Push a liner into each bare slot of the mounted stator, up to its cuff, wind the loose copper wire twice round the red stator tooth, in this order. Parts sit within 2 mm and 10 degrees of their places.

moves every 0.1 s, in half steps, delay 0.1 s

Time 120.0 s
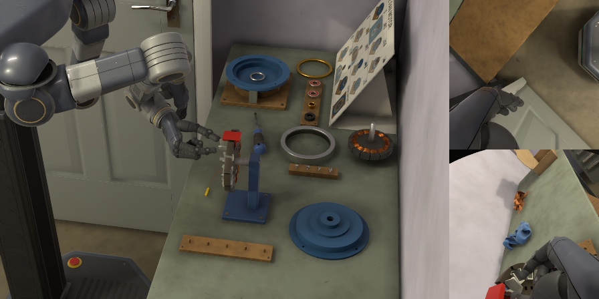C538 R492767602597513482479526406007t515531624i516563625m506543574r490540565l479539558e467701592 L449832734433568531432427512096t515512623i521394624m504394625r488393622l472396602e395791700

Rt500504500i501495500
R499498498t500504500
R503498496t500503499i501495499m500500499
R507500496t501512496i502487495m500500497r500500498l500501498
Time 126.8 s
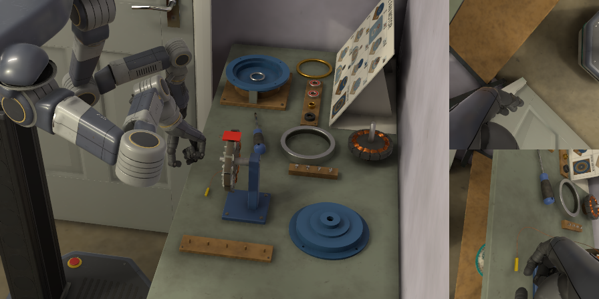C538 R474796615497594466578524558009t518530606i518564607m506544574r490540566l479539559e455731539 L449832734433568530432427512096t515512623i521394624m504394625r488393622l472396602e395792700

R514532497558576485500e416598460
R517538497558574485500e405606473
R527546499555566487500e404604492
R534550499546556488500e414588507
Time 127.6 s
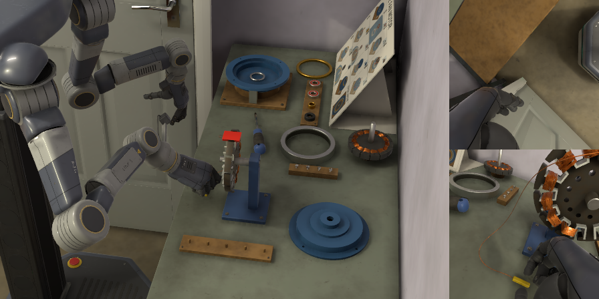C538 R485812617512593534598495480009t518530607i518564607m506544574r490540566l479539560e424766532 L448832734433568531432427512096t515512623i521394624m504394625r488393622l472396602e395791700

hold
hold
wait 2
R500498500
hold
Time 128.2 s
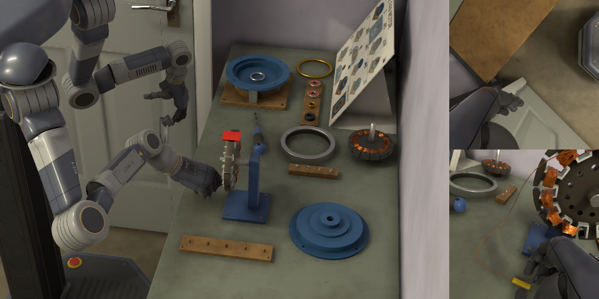C538 R486813617512593534598495479009t518530607i518564607m506544574r490540566l479539560e424767532 L448832734433568531432427512096t515512623i521394624m504394625r488393622l472396602e395791700

R498498501
hold
hold
R507514501502502499500
R513528499503504498500
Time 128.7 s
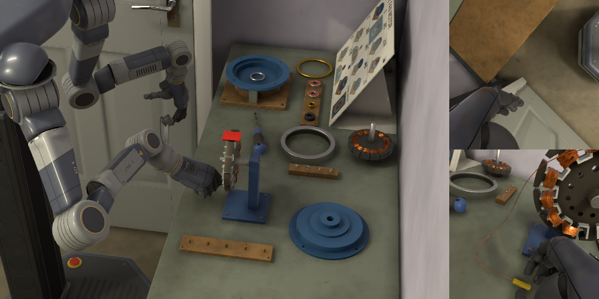C538 R486813617512593534598495479009t518530607i518564607m506544574r490540566l479539560e424767532 L448832734433568531432427512096t515512623i521394624m504394625r488393622l472396602e395791700

R509528500
R502520499
R499512498
hold
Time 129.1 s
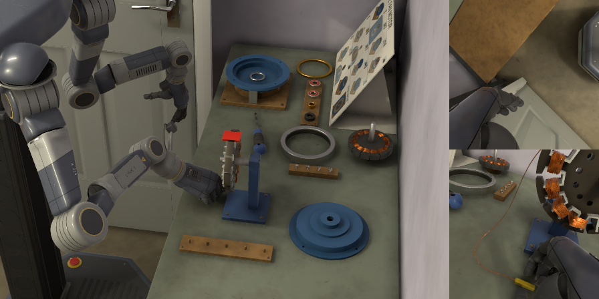C538 R488819618514593535597494477009t518530606i518564607m506544574r490540566l479539560e423769533 L449832734433568531432427512096t515512623i521394624m504394625r488393622l472396602e395791700

hold
Rt499499501
Rt499504501i500496501
hold
Ri500495500
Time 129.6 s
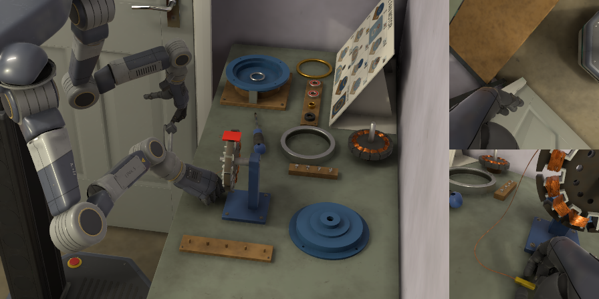C538 R488819617513593535597495477007t518531606i518562608m506544574r490540566l479539560e422769533 L448832734433568531432427512096t515512623i521394624m504394625r488393622l472396602e395791700

Rt499503500i501494499
hold
Rt499502500i501495500
Rt499502501i500495500
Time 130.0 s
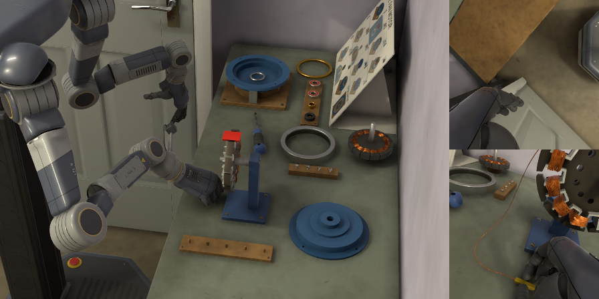C538 R488819618513593535597495477000t518535606i519556608m506544574r490540566l479539560e422769533 L448832734433568531432427512096t515512623i521394624m504394625r488393622l472396602e395791700

Rt499502501i500495500
Rt499499500i500499499
Rt500502498i501497497m500500497r500501498l500501498
R499502498r500500497l501500497
R497494499t499504499m500500497r500500497l501500497
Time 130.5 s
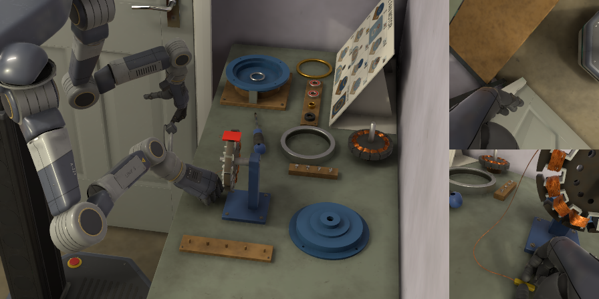C538 R488819618513593535597495477000t518535605i519554608m506544574r490540565l479539559e422769533 L448832734433568531432427512096t515512623i521394624m504394625r488393622l472396602e395791700

R498484497498500501500i500497499m500500497r500500497l501500498
R496472489494500501500t500502500i500498500m500500497r500500497l500500498e515480489
R493464472488498502500m500500497r500501498l500501498
R489466449480498505500
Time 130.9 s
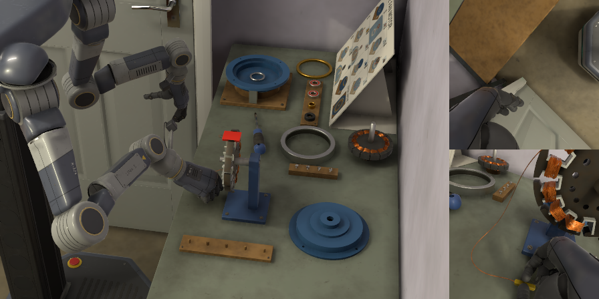C538 R488816616513593533597495477000t517536606i519554608m507544569r490540561l479539556e424767533 L449832734433568531432427512096t515512623i521394624m504394625r488393622l472396602e395791700

R486474425473498506500i500497498
R482482411469496506500t500503499e496444456
R479492406467496507500e492440457
R479502406472498507500e477448460
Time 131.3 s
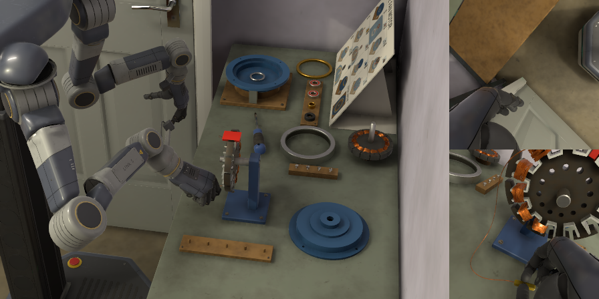C538 R485810601509598515598494480000t518535606i519553608m507544568r490541560l479540554e424757525 L448832734433568531432427512096t515512623i521394624m504394625r488393622l472396602e395791700

R482512411478498506500e465456462
R484524431488498502500e464470472
R488532454
R494528473498500501500
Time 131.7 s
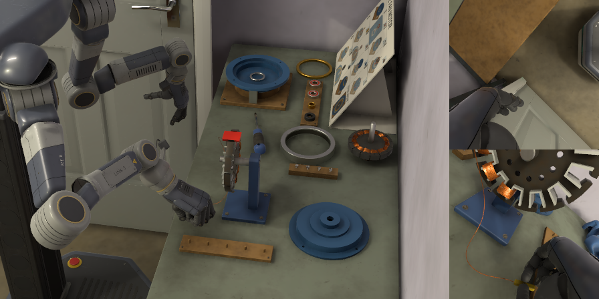C538 R481813581505600499598495483000t518535606i519554608m507544568r490541560l479540554e418748517 L448832734433568531432427512096t515512623i521394624m504394625r488393622l472396602e395791700

R498520488
R498514497
R498514497
R497514495
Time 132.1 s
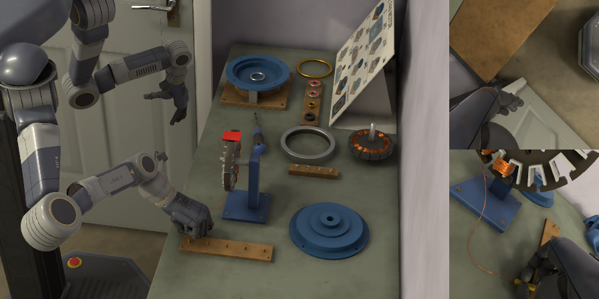C538 R481818578505600498598495483000t518535606i519554608m507544568r490541560l479540554e414748516 L448832734433568531432427512096t515512623i521394624m504394625r488393622l472396602e395791700

R497510495
Rt501503499
Rr499501499
Rt501504499i501497499m500501499l500500499
Rm500501498r500501498
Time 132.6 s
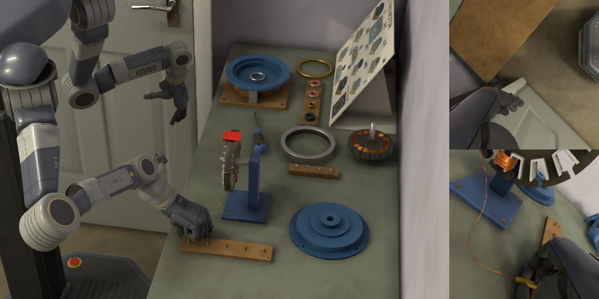C538 R481819577505600498598495483000t518536605i519553607m507544567r490542559l479540554e414748516 L448832734433568531432427512096t515512623i521394624m504394625r488393622l472396602e395791700

Rt501505498i501495499l500501499
Rt501509496i501492497e479526507
Rt501511495i501490495m500500498r500501499l500501499e456550516
Rr499501498l500500498e448560522
Rm500500498e448560527
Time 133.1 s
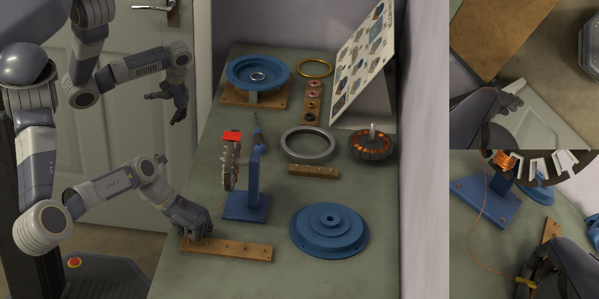C538 R481819577505600498598495483000t519536605i521552607m507545565r490543558l478541553e409753517 L449832734433568531432427512096t515512623i521394624m504394625r488393622l472396602e395791700

Rl500500499e451558532
Re453554535
R496496500
R490486499
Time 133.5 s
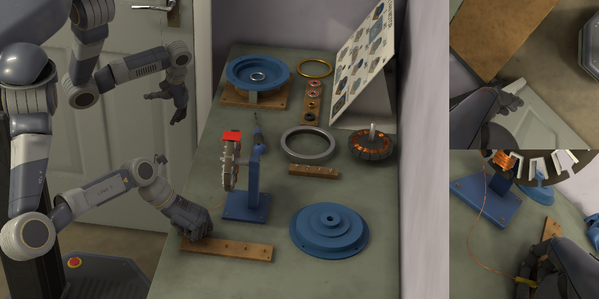C538 R481819577505600499598495483000t519537605i522552607m507545563r489543556l478541551e398765523 L448832734433568531432428512096t515512623i521394624m504394625r488393622l472396602e395791700

R478466494498494501500t501509496i499491495r500500499
R463446491495488503500t501505498i498494497m500501499
R446430478491478505500t502504498i499495497
R435422461488466507500t502505498i500495497
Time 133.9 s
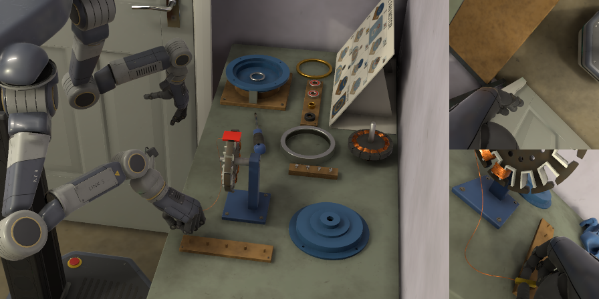C538 R475810575504600496599496490000t518536606i519553608m507545563r490543556l478541551e395762521 L449832734433568531432427512096t515512623i521394624m504394625r488393622l472396602e395791700

R436424447484460509500t501507497i501494497
R443428436483456510500t501508496i501493496
R455434424481454511500t501509495i501491495e422346484
R465436417481454511500t501510495i502490494e423356509 Le502500499
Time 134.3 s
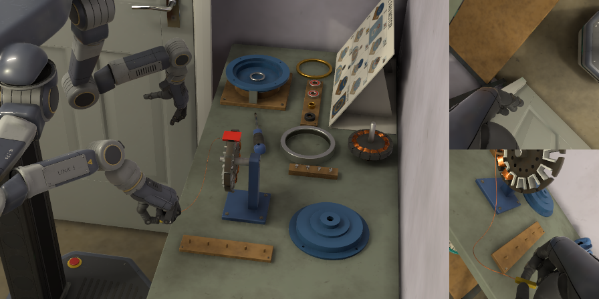C538 R462794561500599484598503521000t519537605i519553608m507546562r490543556l478541551e383733510 L448832734433568531432427512096t515512623i521394624m504394625r488393622l472396602e395791700

R479440413484456512500e446354521
R495446409484458509500e469378527 Le497498504
R512450406484460509500t501508496i501491494e482442517
R525452401486460508500t501509496i501490494e497490504
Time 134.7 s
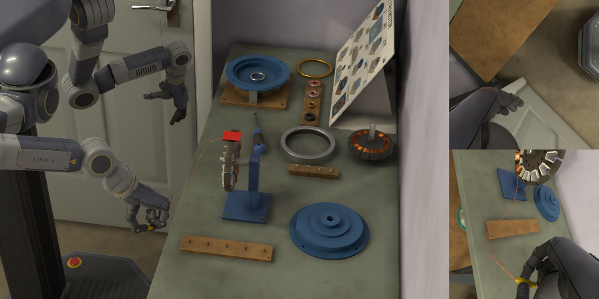C538 R459782541501596470586515549000t519537605i520553608m507546562r490543556l478541551e370704513 L448832734433568531432427512096t515512623i521394624m504394625r488393622l472396602e395791700

R536458409488464507500t501506497i499493495
R545468424490472506500t502505498i497494496e536522482
R545480445493482504500t502504499i499495497e545524482
R540488466495490503500i500495497
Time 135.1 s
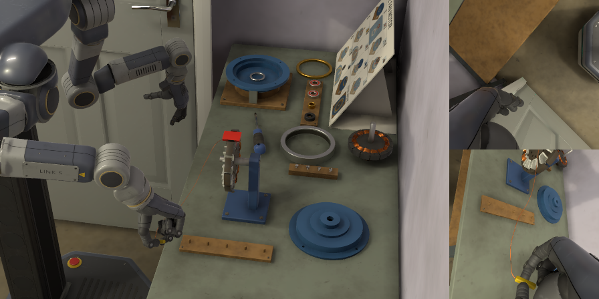C538 R468773522504593463571523566000t519536606i519553608m507546562r490543556l478541551e373704512 L448832734433568531432427512096t515512623i521394624m504394625r488393622l472396602e395791700

R527494483
hold
hold
hold
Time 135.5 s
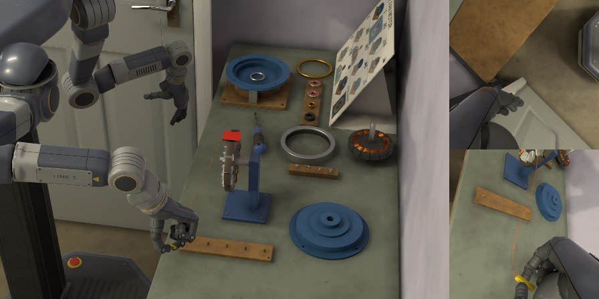C538 R473772519504592462569525568000t520536606i519553608m507546562r490543556l478541551e379706510 L449832734433568531432427512096t515512623i521394624m504394625r488393622l472396602e395791700

hold
hold
R527488491500498496500
R558474481499496489500
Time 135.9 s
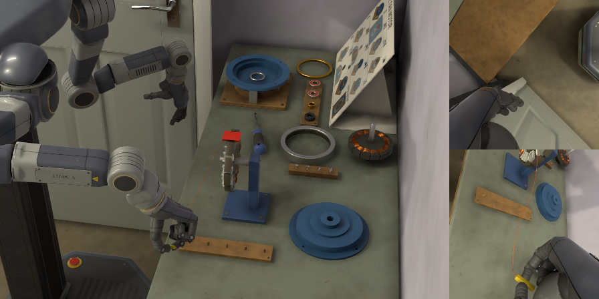C538 R474772518505592462569525568000t520536606i519553608m507546562r490543556l478541551e379706510 L448832734433568531432427512096t515512623i521394624m504394625r488393622l472396602e395791700

R581452477498496485500e548502491
R590432481499496482500e554492495
R585414491500494479500e552486498
R574402502498494480500t499505497e547482501
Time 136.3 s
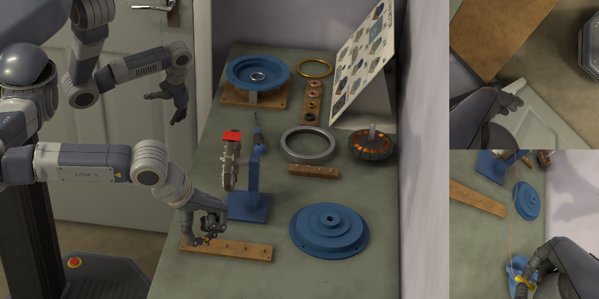C538 R493760514517591462569517570000t520536606i519553608m507546562r490543556l478541551e390707509 L449832734433568531432427512096t515512623i521394624m504394625r488393622l472396602e395791700

R565392514498494480500e543482503
R559390524499494482500t499505498e549498502
R553390532500496484500e556516501
R549392541499496487500e566522504
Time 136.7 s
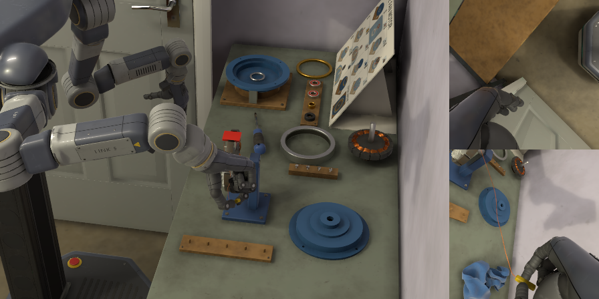C538 R508737518530588463568508573000t519536606i519553608m507546562r490543556l478541551e400704509 L448832734433568531432427512096t515512623i521394624m504394625r488393622l472396602e395791700

R546396552500496488500e577522510
R542398562500496488500e590518518
R538402571500494488500e593514526
R535406579500494488500e593508535
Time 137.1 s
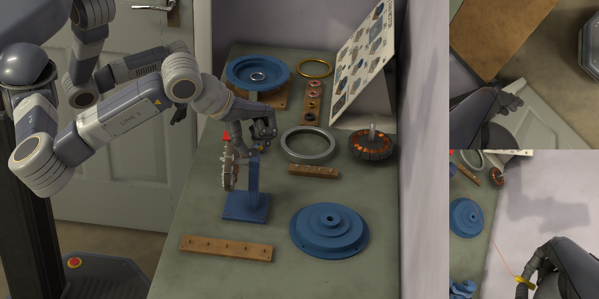C538 R518714530539585464566501575000t519536606i519553608m507546562r490543556l478541551e417708511 L449832734433568531432427512096t515512623i521394624m504394625r488393622l472396602e395791700

R535414586500494488500e585492541
R538424591499494489500e580482549
R555442590499494489500e577478555
R577464588500494491500
